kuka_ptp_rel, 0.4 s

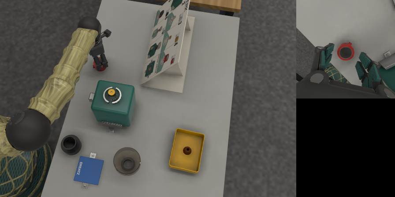R joints 111 -7 67 81 116 70 55, 674 317 69, 0 0 -100, 41 -91 0, 74. Torso joints 467. Camera 868 -387 1275, 1 39 -92, 100 -3 0

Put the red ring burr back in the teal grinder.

PTP_REL {A1 -0.40, A2 -0.08, A3 -0.05, A4 -0.12, A5 -0.28, A6 -0.04, A7 -1.06}
